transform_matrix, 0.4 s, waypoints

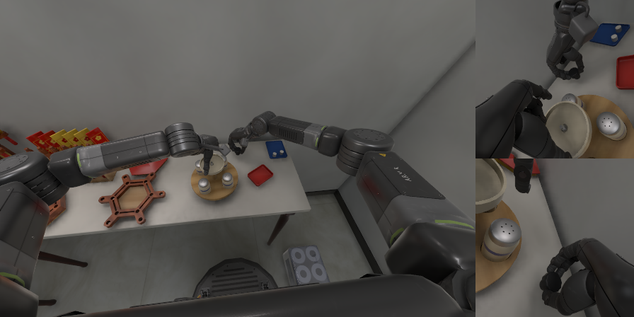R 596 -61 71, 0 0 -100, 65 76 0, 24, tips 14 28 125, 24 67 125, 6 67 125, -10 43 56, -22 42 51. L 474 47 164, 0 0 -100, -94 35 0, 72, tips 15 12 123, 15 -105 124, 6 -43 74, -10 -40 66, -21 -39 60. Base. Head -6 50. Camera 74 -8 653, 63 -6 -78, -10 -99 0
right matrix: -0.757 0.654 -0.001 0.596 0.654 0.757 0.003 -0.061 0.003 0.001 -1.000 0.071; gripper: 0.024; thumb: 0.014 0.028 0.125; index: 0.024 0.067 0.125; middle: 0.006 0.067 0.125; ring: -0.010 0.043 0.056; little: -0.022 0.042 0.051
left matrix: -0.351 -0.936 0.002 0.474 -0.936 0.351 0.003 0.047 -0.004 -0.001 -1.000 0.164; gripper: 0.072; thumb: 0.015 0.012 0.123; index: 0.015 -0.105 0.124; middle: 0.006 -0.043 0.074; ring: -0.010 -0.040 0.066; little: -0.021 -0.039 0.060
base: 0.000 0.000 0.000
head: -0.100 0.876

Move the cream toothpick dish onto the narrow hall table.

right matrix: -0.649 0.761 0.003 0.598 0.761 0.649 0.002 -0.064 0.000 0.004 -1.000 0.045; gripper: 0.009; thumb: 0.015 0.038 0.122; index: 0.023 0.062 0.124; middle: 0.006 0.061 0.123; ring: -0.011 0.043 0.056; little: -0.021 0.042 0.052
left matrix: -0.338 -0.941 -0.001 0.475 -0.941 0.338 0.001 0.048 -0.001 0.001 -1.000 0.165; index: 0.015 -0.106 0.124
head: -0.099 0.874
